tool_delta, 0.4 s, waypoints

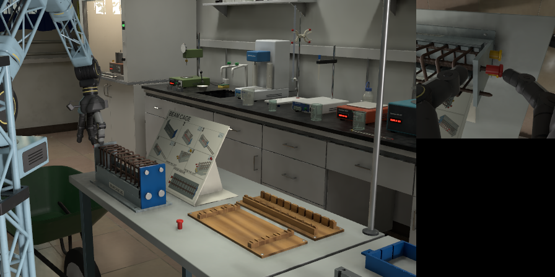R -443 463 1991, 12 97 -19, -54 22 81, 50, tips 0 -38 176, 30 117 164, 0 35 178, -30 122 159. Base. Camera 621, 0 23 97, 100 0 0

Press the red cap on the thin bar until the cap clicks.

R500506519500500500501t500500500i500507494m500500500r500503497 B500500500
